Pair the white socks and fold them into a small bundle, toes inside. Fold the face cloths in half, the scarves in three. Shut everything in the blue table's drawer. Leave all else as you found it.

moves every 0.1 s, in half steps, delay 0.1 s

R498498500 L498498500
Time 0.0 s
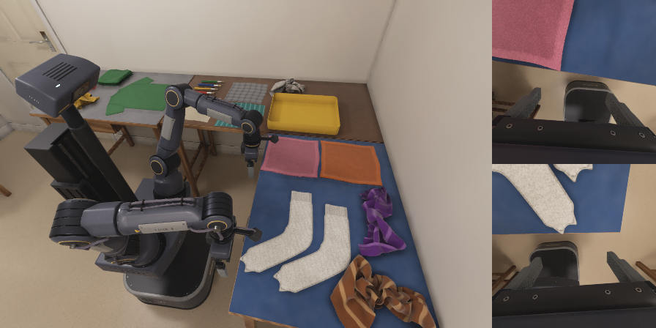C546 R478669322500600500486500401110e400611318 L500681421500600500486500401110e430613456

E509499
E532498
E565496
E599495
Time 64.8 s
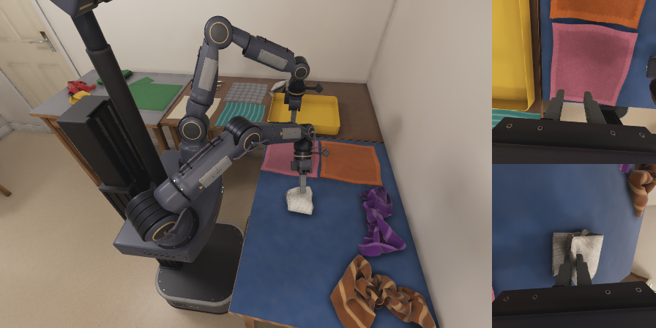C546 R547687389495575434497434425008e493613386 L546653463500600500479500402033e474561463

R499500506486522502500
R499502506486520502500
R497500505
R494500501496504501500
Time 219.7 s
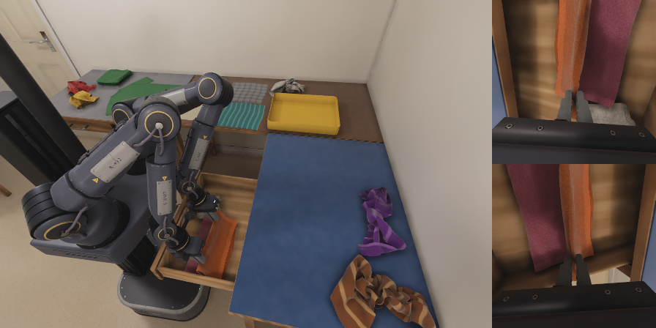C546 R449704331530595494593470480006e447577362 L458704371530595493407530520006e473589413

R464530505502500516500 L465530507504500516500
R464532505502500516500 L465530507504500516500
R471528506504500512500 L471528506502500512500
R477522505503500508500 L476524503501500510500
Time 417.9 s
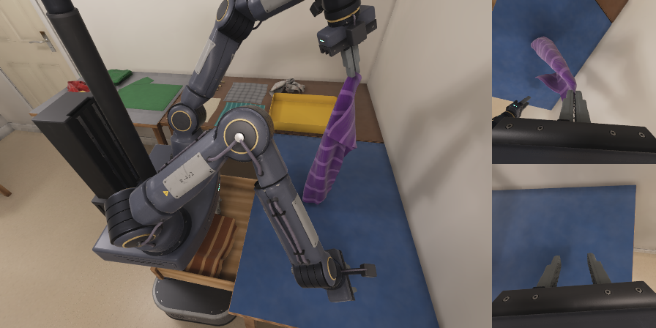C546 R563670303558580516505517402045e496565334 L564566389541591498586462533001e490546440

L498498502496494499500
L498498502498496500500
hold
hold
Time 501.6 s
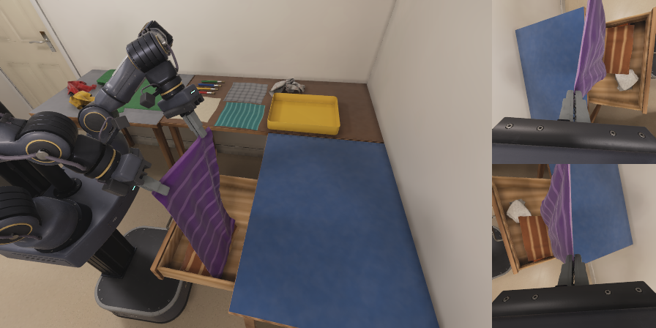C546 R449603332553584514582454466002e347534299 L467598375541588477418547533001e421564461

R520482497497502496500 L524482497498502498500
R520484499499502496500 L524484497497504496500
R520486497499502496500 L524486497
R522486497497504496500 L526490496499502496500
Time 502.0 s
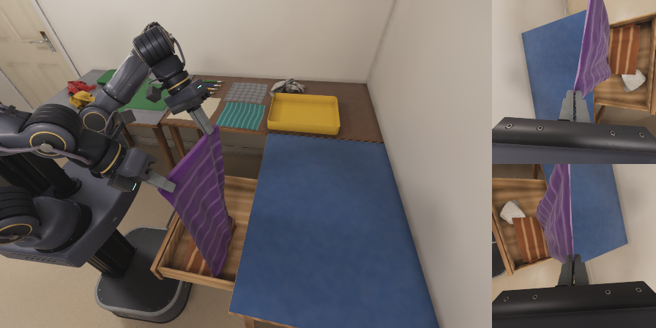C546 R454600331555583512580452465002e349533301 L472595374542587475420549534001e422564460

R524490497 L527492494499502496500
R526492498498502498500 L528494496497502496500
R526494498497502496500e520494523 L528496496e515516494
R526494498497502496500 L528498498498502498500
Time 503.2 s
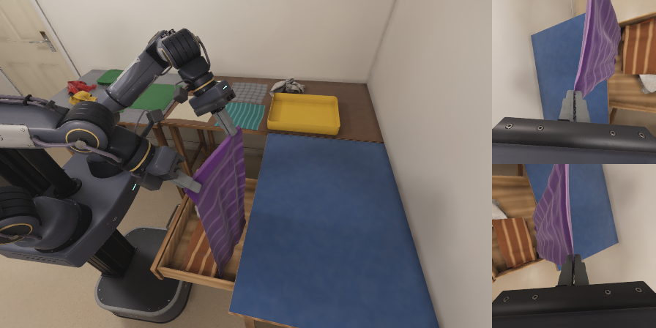C546 R468601330558581507578448464002e360532310 L487597372544585471423553535001e428570457

R498512500 L496512501
R496510501 L496510501
R494508501 L496508501
L496506501
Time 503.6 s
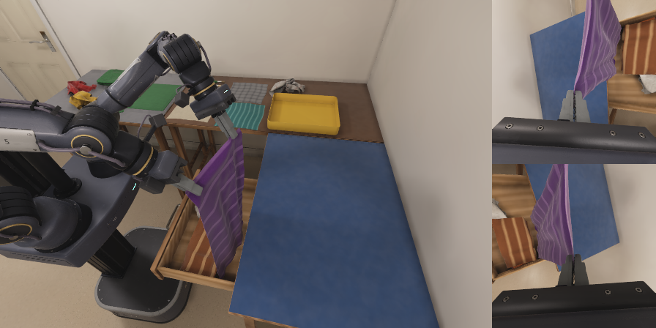C546 R468604330558581507578448464002e361532310 L487600372544585471423553535001e428570457

R496502501
L496500501
hold
hold
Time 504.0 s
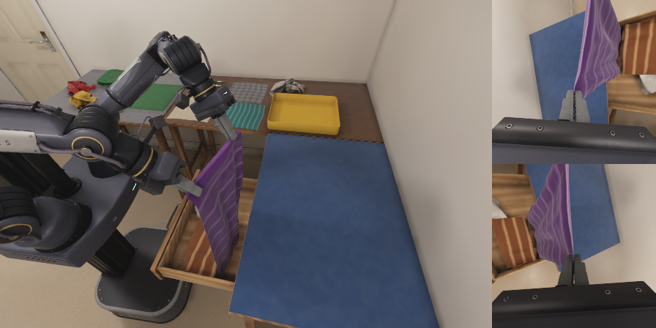C546 R468604330558581507578448464002e361532310 L487601373544585471423553535001e428570458

hold
hold
hold
R498498498
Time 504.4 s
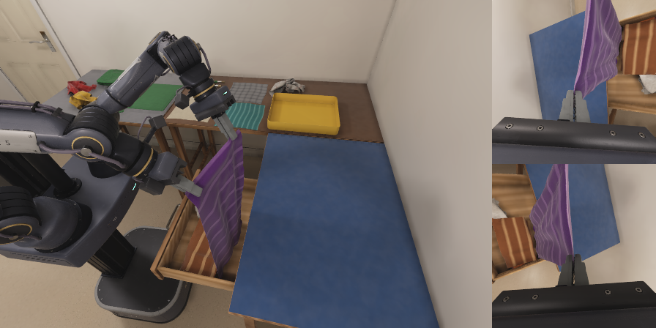C546 R468604330558581507578448464002e361532310 L487600373544585471423553535001e428570458

hold
hold
hold
hold
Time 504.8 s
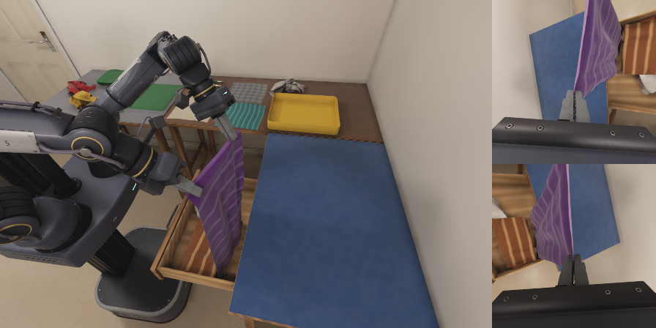C546 R468604330558581507578448464002e361532310 L487600372544585471423553535001e428570458

hold
hold
hold
hold
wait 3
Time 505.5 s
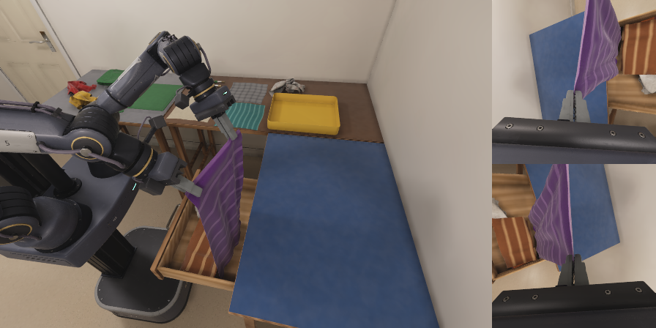C546 R468604330558581507578448464002e361532310 L487600372544585471423553535001e428570458

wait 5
R496498501 L496498501
R494498501 L494498501
R490498501 L490498501
R486498502 L488498502e503506504
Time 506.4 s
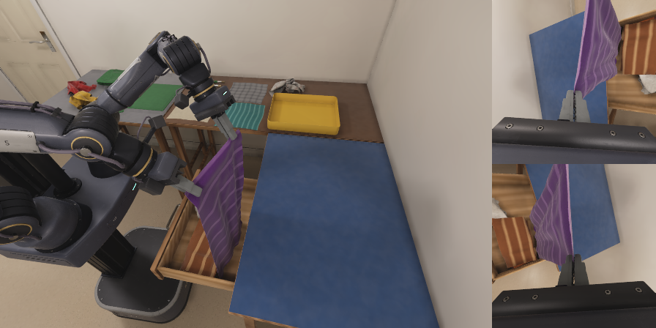C546 R467604330558581507578448464002e360532310 L486600373544585471423553535001e428570458

R484498502500500502500 L486498502500500502500e501506506
R482498505 L484500504
R480498505 L480500505
R479498505 L479498505500502502500
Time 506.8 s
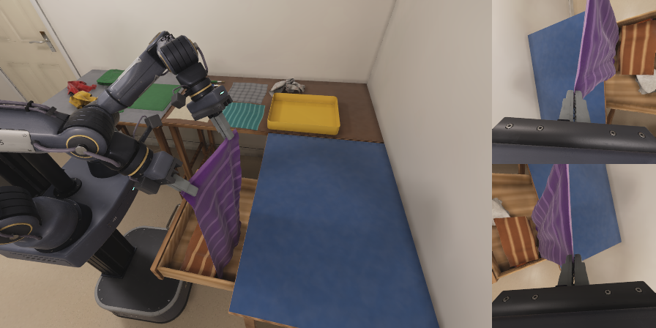C546 R464604331557582507578449464002e358531308 L484601373544585471422552535001e427570460

R475498506 L476498503
R473500506500500502500 L474500504
R473500506 L473500506500500502500
R473500506500500502500 L473500506
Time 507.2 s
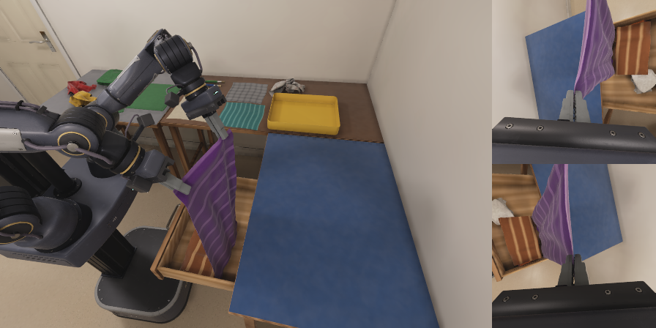C546 R460604332557582508578449464002e354532306 L479601374542586471422551536001e425569462

R473500506502500502500 L473500506501500504500
R471500508503500504500 L473500506503500504500
R473502506 L473502506e495500507
R473504506501500504500 L473504506502500502500
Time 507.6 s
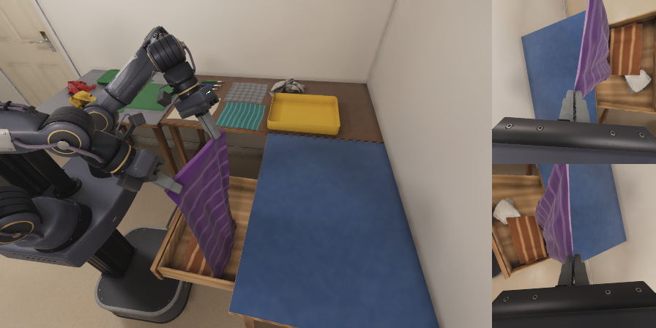C546 R454604333555583509579451464002e351532303 L474601375541587472421549536001e423568464

R473506506 L473504506503500504500
R473504506502500502500 L473502506
R473506506502500502500 L473504506500500502500
R475506506503498504500 L473506508500498502500
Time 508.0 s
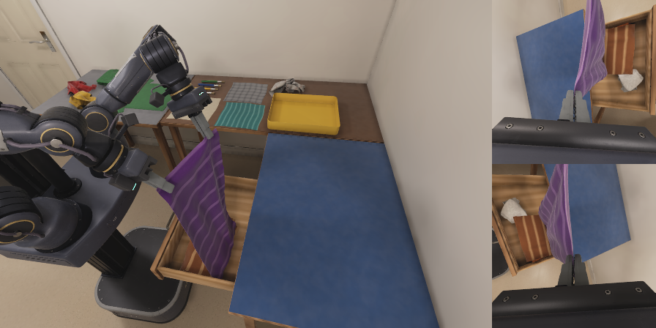C546 R449606334554584509580453463002e348533300 L468602377539588473420547537001e421567465

R477508505 L475508506503498504500
R475510506 L475508506
R477510505502500502500 L475508506502500502500
R477510505503500504500 L475510508500500502500e497504508
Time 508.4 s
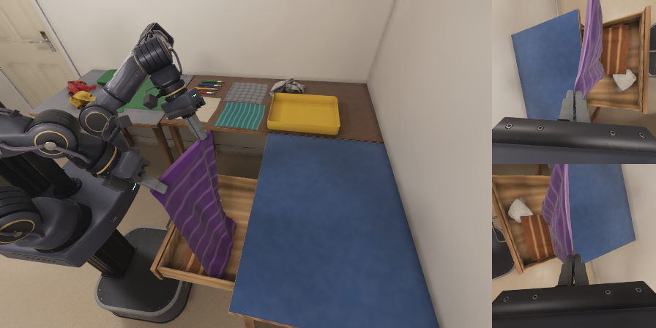C546 R444608336552585511581454464002e345534298 L463604378538589474419545536001e419566467

R477512505 L475512506501500504500
R477514505501498504500 L475514506503500504500
R476512503 L477510505502498502500
R476512503502500502500 L476512503502498502500
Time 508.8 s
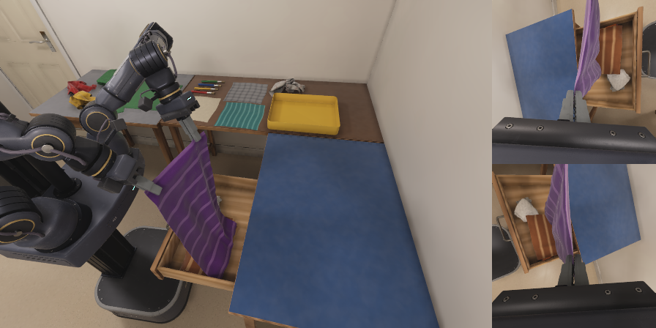C546 R440610337550586512583457464002e344534297 L459607379536590475418543537001e418566469

R479514505502500502500 L476514503501500504500
R480516505 L477516505501500504500
R482514503500498502500 L480514505
R482512503502498502500 L482512505502500502500
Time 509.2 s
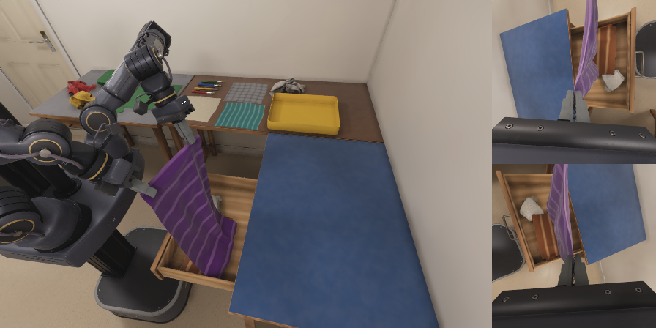C546 R436614338549586513583458464002e343535295 L454610380534591476416541536001e416566470

R486510502502500502500 L484508502
R488508502 L486508502
R490506501500500502500 L490506501
R492504501 L494504501500498502500
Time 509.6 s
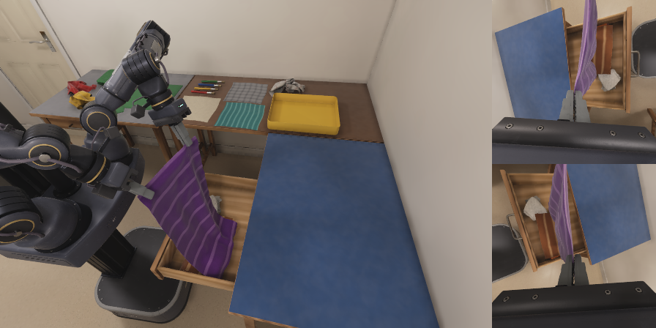C546 R434616338548587514584460464002e342535295 L452612381534591477416540537001e416565470

hold
L496500501500500500500
hold
hold
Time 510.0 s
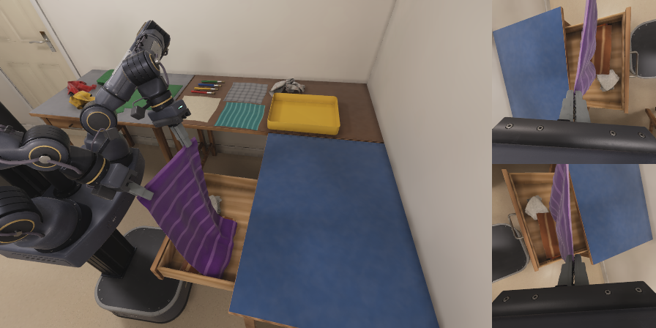C546 R433616338547587514584460464002e342535295 L451613381533591477416540536001e416565470

L498498500
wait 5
R496502501 L496500501
R494504501 L492504501e504506499
R490508501500498502500 L490508501500498502500
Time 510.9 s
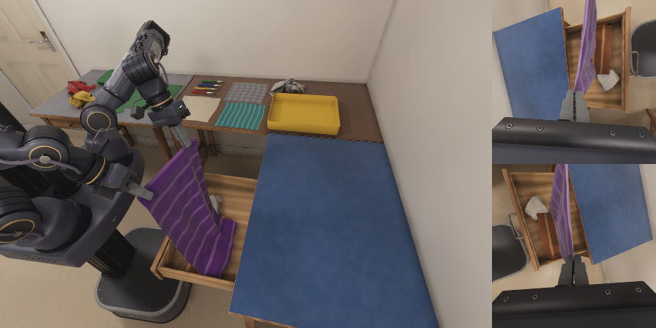C546 R433617338547587514584460464002e342535295 L451613381533591477416540536001e416566471

R488510502 L488510502
R486514502500498502500 L484512502502498502500
R484516500502498502500 L482516503502498502500
R484518500503498504500 L482518501503498504500
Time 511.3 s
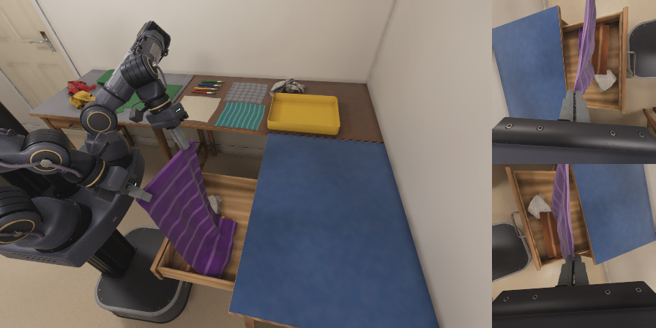C546 R430620338546588516585462465002e342536294 L448616381532592478415538535001e416566471

R486518500 L484518500
R488518500501500504500 L484518502501498504500
R488518500501498504500 L482520503
R488520500 L484520500501498504500
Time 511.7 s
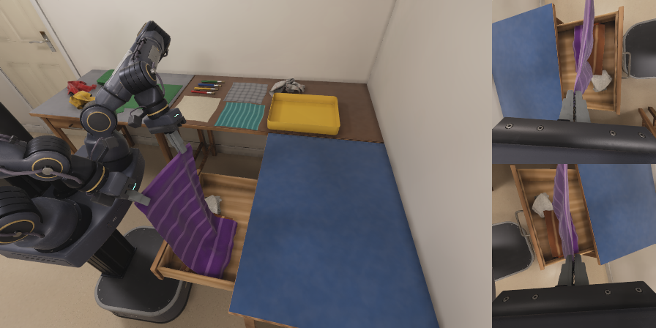C546 R428624338543589517587465466002e342535295 L445620381530593479413536534001e416566471

R490520499500498502500 L484520500503498504500
R492520499503496504500 L486520500
R492520499 L488520502500496502500e508508499
R492518499500498502500 L488518502500496502500
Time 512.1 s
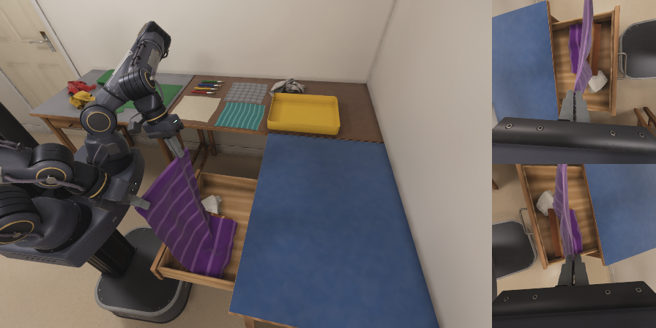C546 R427629338541589519588467467002e344535296 L442625382529594481412534533001e417567470

R494516499500498502500 L490516499500498502500
R494514499 L490514499500498502500
R494512499500498502500 L494510499500498502500
R496508499500498502500 L494506499
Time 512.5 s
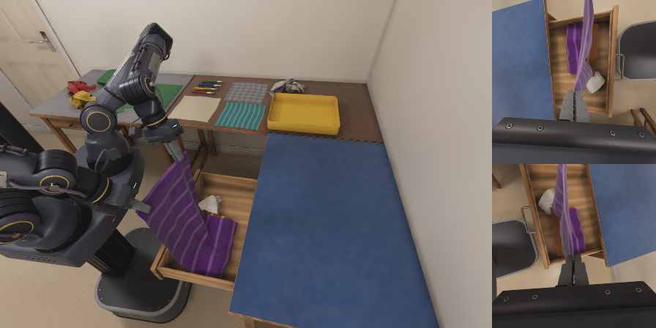C546 R426632338539590519589468468002e345534298 L441628382527594482411532532001e418567470

R498506498 L496504501
L496502501
hold
hold
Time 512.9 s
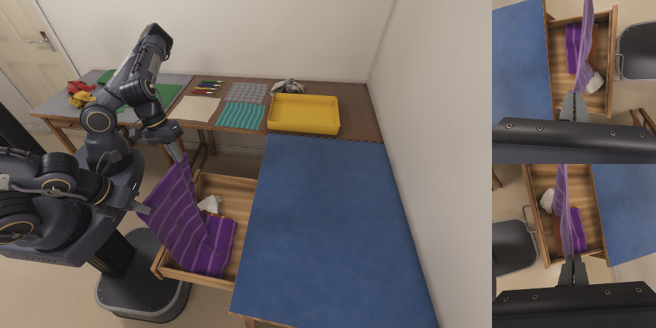C546 R426633338539590520590468469002e346534298 L441629381527594482411532532001e418567470

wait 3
L500498500
hold
L498500498
hold
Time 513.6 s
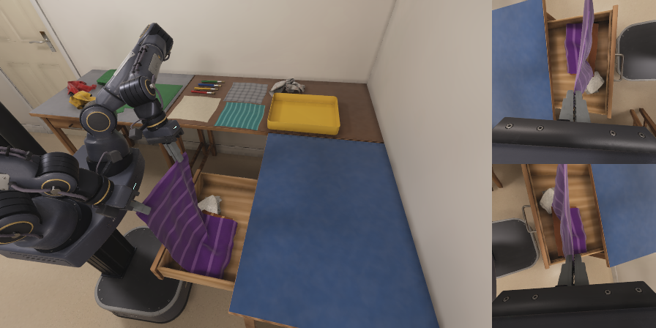C546 R426633338539590520590468469002e346534298 L441629381527594482411532532001e418567470

hold
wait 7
R498502500 L498502500502498502500
R498506500500498500500 L498504500
R500510498502498502500 L498508500
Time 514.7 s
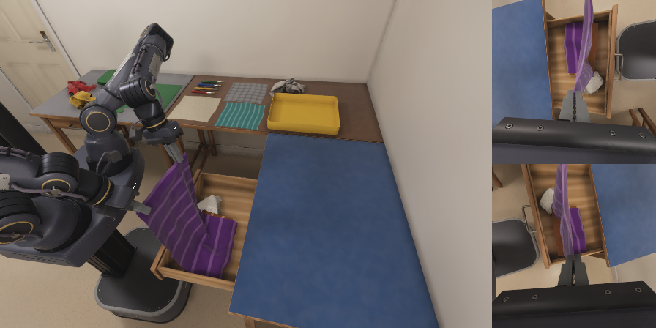C546 R426633338539590520590468469002e346534299 L441629381527595483410531531001e419567469

R503512495502498502500 L500512498500498500500
R505516495500496502500 L500516498500496502500
R508520497500494502500 L502520498500494502500
R514522496502496502500 L504522499502494502500
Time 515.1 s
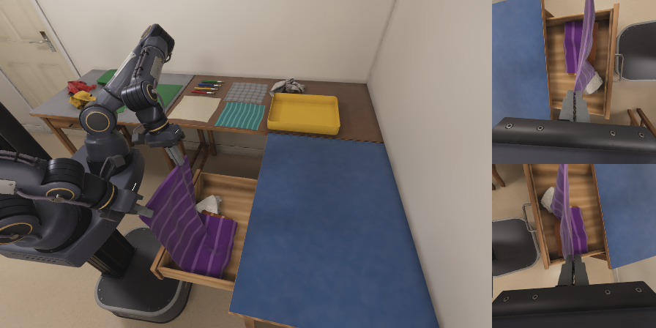C546 R427637337537591522591470471002e351533302 L441633381526595484409530529001e420568468

R517522493502496502500 L508520499502496502500
R521518493 L514516496500496502500
R523514495500496500500 L520514495500496502500
R526512496500496500500 L523512495e519518491
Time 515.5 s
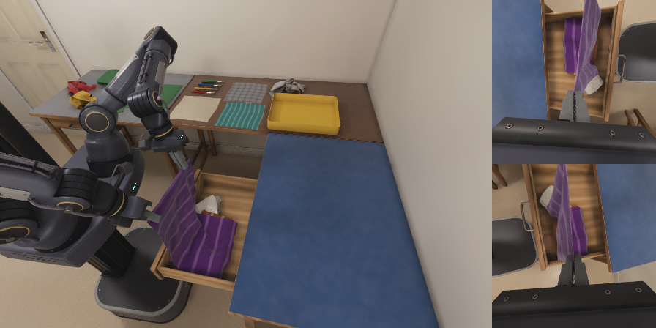C546 R432641336535591523592471474002e358532305 L444637380525596485408528526001e423569466

R527512494 L526512496500498502500
R528512496502498502500e536504513 L524512497500496502500
R526512496502496502500 L524512497
R525514494 L523512495
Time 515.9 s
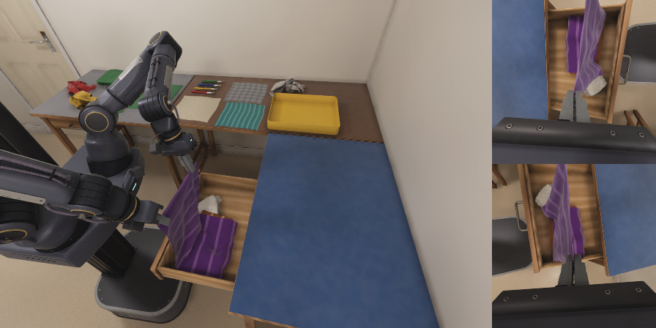C546 R438644335534591525593472475002e366533308 L450640379524596486407527524001e426573464

R525514494500498500500 L521514495500498500500
R525516494 L521516495
R523516495 L522516497500498498500
R525516494500498500500 L522516497
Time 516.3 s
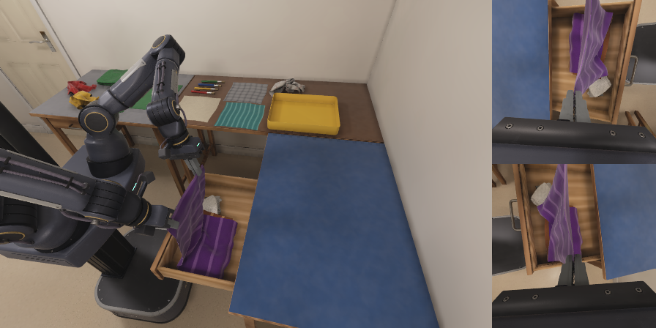C546 R444647333533591525593473476002e374535308 L455643378525596487407527523001e428575463

R524516497 L522516497500498500500
R523518495 L522518497
R523518495500498498500 L521518495500498500500e517522490
R525518494 L521518495
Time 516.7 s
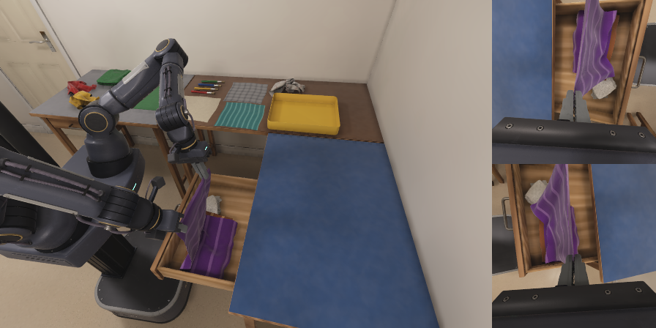C546 R449651333533591526594473478002e381538308 L460647378525596487406527522001e431579461

R524518497500498500500 L522518497500498500500
R524518497 L520518497
R522518497500498500500 L520518497500498498500
R523518495 L521518495500498498500
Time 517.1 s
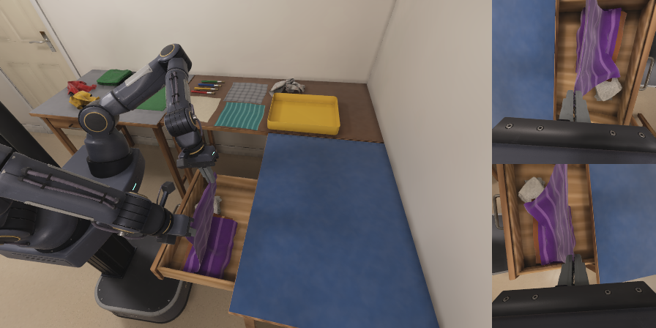C546 R455656332532591526594473479002e387541307 L465651377525596487406527521001e433582460

R523518495 L521518495
R521518495500498498500 L522518497
R522518497 L520520497500498500500
R522520497 L520520497
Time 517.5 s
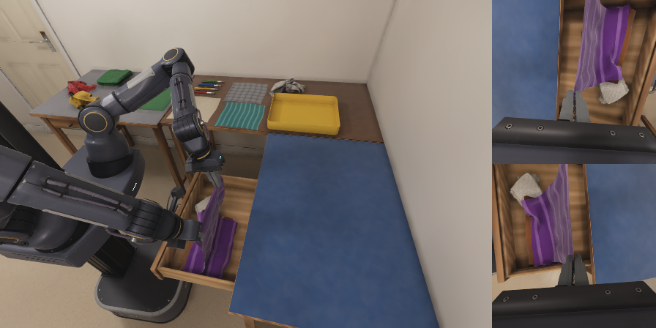C546 R460660331533591527594472480002e393545306 L470656376525596488406527520001e435585458

R523520495 L520520495e513522490
R521520495 L521520495500500498500e513524490
R524520497500498498500 L522520497e511520490
R521520495 L520518497500498498500e509516491
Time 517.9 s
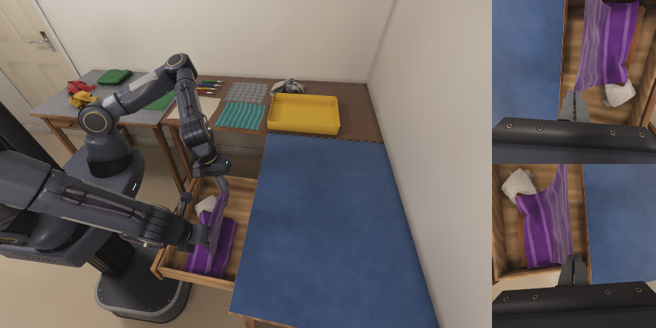C546 R465664330533591527594472481002e399549305 L475660375526596488406528520001e438589456

R521520495 L520518497e509518491
R521520495 L520522497
R520522497 L520522497502500498500
R518520497 L518518497
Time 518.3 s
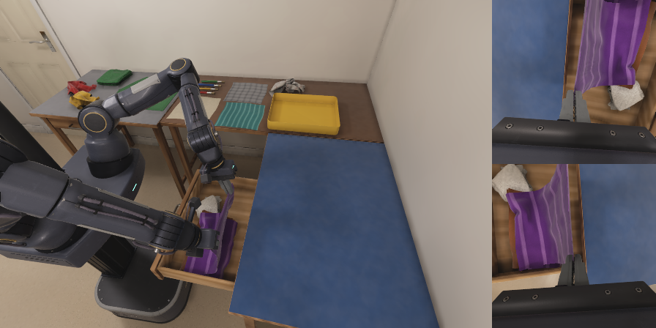C546 R470669329533590527594471481002e404554304 L479665374527596488406528519001e439592454

R516516496500500498500 L514516496
R514514498 L512514498
R510510499 L510510499
R506508499500498500500 L508506499500498498500
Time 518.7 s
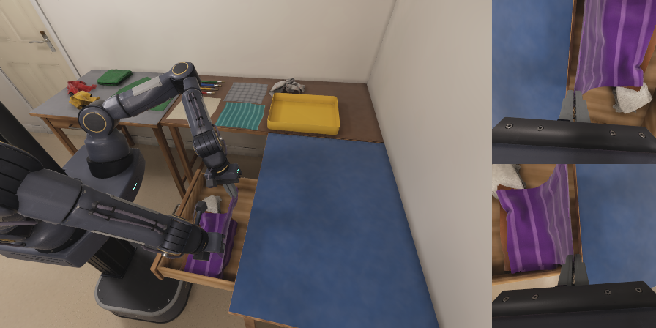C546 R473672328534590527594471481002e407557303 L482668374527596489406529519001e441594452

R504504499 L504504499
R502502500 L500502500
hold
hold
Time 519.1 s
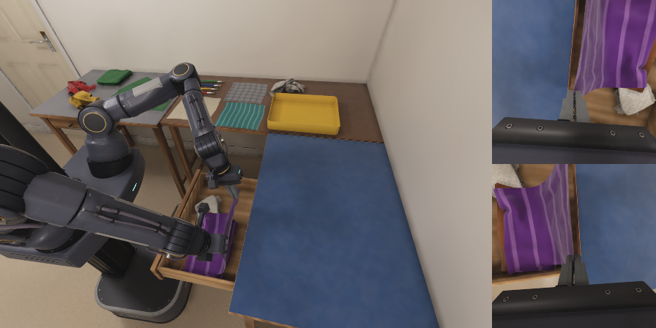C546 R474673328534590527594471482002e408558303 L483669374528595489406530518001e441595452

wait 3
R496500501 L498500500
R494504501 L496502501
R494508501500500498500 L492506501
R492510501502500498500 L490508501
R490512501502500498500 L488510502500500498500
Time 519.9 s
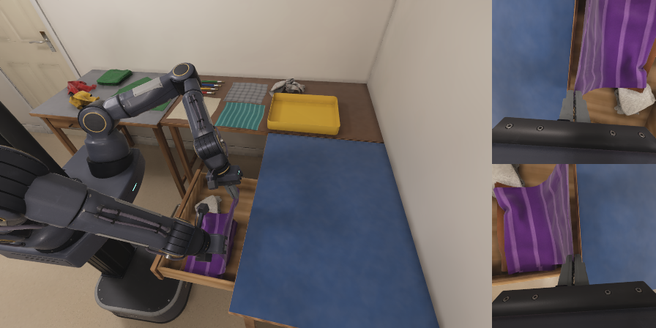C546 R474675328534590527594470482002e408559302 L482670374528595489406530518001e441595452

R488514502 L486512502
R486516504499500496500 L482514503500500498500e501512506
R484516504 L480516503500500498500
R480516503 L478516503499500496500
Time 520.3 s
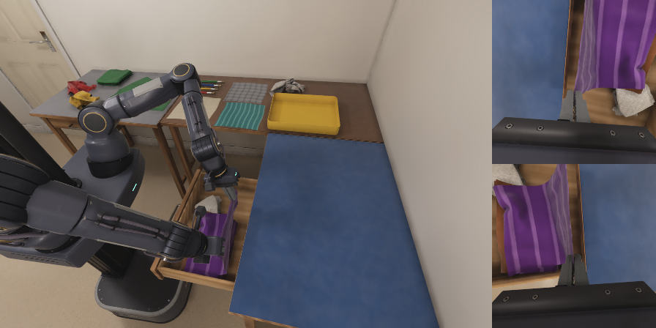C546 R471678329536589527593468481002e409561299 L480673374529595489407531518001e441596453

R482514503500498498500 L476514503
R480512503 L476514503
R480512503 L476514503
R480512503500500498500 L476512503500500498500
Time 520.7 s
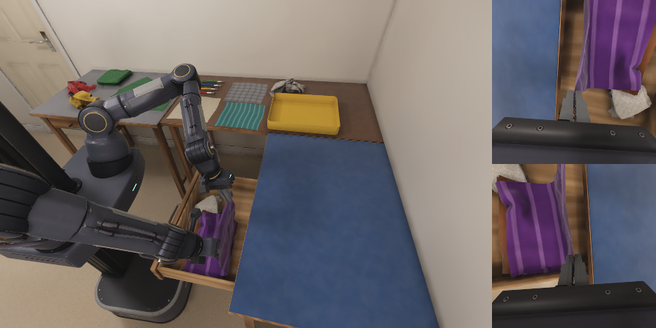C546 R468681329537589528593467482002e409562297 L475676375531594488407532518001e440597454

R480512503 L476512503
R480512503502500498500 L476512503500498498500
R480512503 L474514504
R480514503500498498500 L476514503e501510506
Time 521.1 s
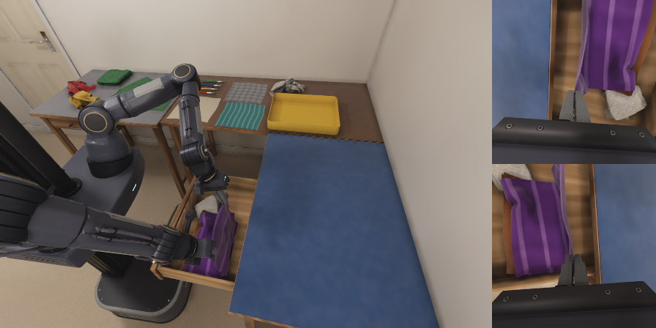C546 R464684330538588528592466482002e409564293 L470679376532594488407534517001e440597455

R480514503 L479514505500500498500e501514506
R480514505 L476516503
R480514505 L478516503
R480514503500500498500 L478516503
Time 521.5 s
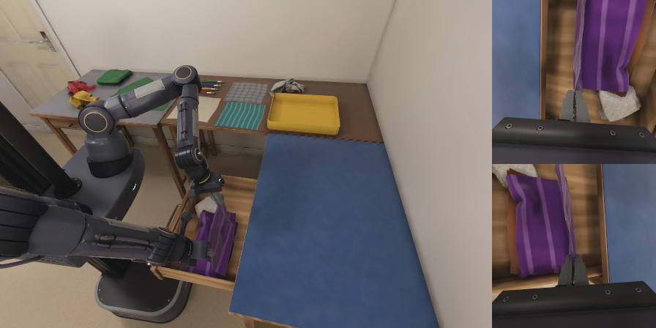C546 R460687331538588528592465483002e409566291 L466683376533594488408534517001e441599456

R480514501 L479516505
R480514503 L476516503500500498500
R480514503 L476516503
R480516503 L478516503
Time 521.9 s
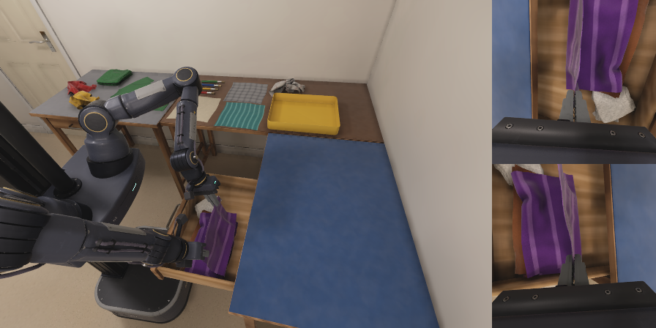C546 R456690331539588528592465483002e410569288 L462686377533593488408535517001e441601456

R480516503500500498500 L480516505
R480516503 L480516503
R480514505e503522481 L478516503500500498500
R482514503e503522481 L478518503
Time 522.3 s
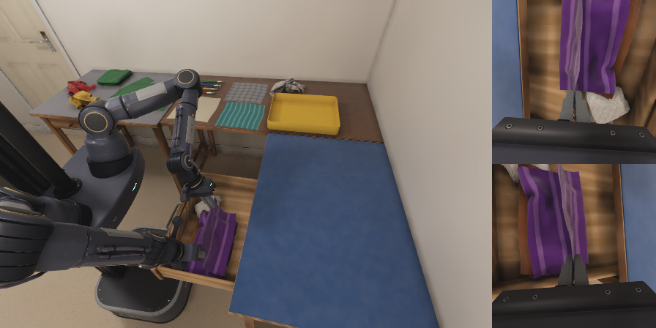C546 R453694332540587528592464483002e411573285 L458690378534593488408535517001e441603456

R482516503e504522487 L478518503
R480518503e505522489 L480518503
R480516503500500498500e505520491 L480518503
R480516505e507522491 L478518503
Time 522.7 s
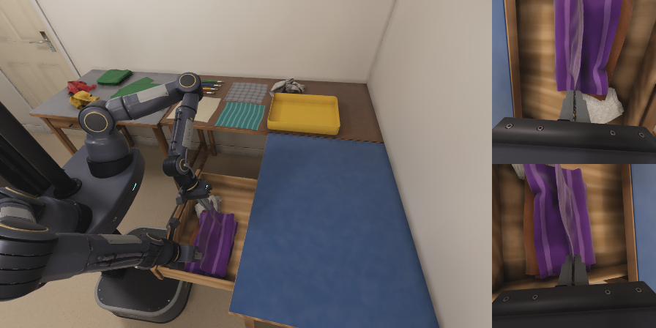C546 R449698332540587528592464483002e411577282 L454694378534593488408536517001e442606455

R482516503 L480518505
R482518503 L480518505500498498500
R482518503500498500500 L480518505
R484516502 L482516503e500526502
